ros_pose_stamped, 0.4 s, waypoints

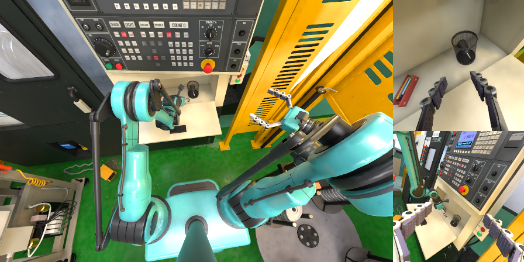R 373 -302 1223, 74 67 -7, 66 -71 22, 116. L 689 -8 902, 65 -24 -72, -35 -94 0, 60. Camera 37 -10 1713, 45 -6 -89, -14 -99 0
right_pose: {position: {x: 0.3729, y: -0.3024, z: 1.2234}, orientation: {x: -0.649, y: -0.337, z: -0.660, w: 0.172}}
right_gripper: {position: 0.1160}
left_pose: {position: {x: 0.6886, y: -0.0080, z: 0.9023}, orientation: {x: 0.913, y: -0.165, z: 0.367, w: 0.067}}
left_gripper: {position: 0.0599}

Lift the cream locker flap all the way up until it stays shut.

right_pose: {position: {x: 0.3729, y: -0.3026, z: 1.2234}, orientation: {x: -0.649, y: -0.337, z: -0.660, w: 0.171}}
left_pose: {position: {x: 0.6410, y: 0.0946, z: 0.9092}, orientation: {x: 0.879, y: -0.287, z: 0.361, w: 0.123}}
left_gripper: {position: 0.0288}
